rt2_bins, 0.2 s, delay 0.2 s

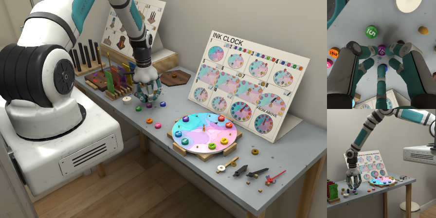R 532 362 46, 0 -1 -100, 100 -4 0, 31, tips 0 -23 146, 22 -7 147, 14 19 146, -14 19 146, -22 -7 147. Base. Camera -62 -584 721, 48 68 -55, 79 -61 -7

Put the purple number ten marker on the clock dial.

0 128 128 117 130 129 128 205 128 128 128 128 128 128 128 128 128 128 128 128 128 128 128 128 128 128
